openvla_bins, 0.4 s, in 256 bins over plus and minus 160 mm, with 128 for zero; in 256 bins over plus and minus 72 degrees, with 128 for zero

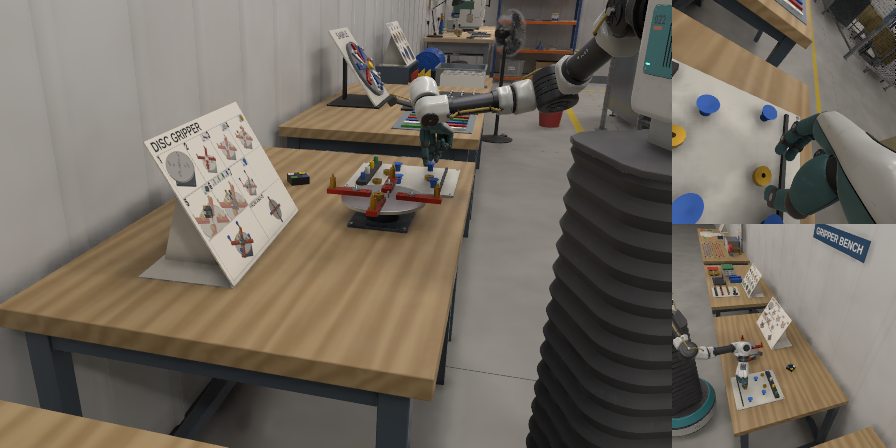R 265 -183 1673, -1 93 36, 53 -30 80, 37, tips 15 21 125, 24 73 125, 6 73 125, -10 40 66, -21 39 60. Base. Camera 1327, 1 -93 -36

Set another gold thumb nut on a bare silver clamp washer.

128 139 133 128 128 128 99 128 128 128 128 128 128 128 128 128 128 128 128 128 128 128 128 128 128
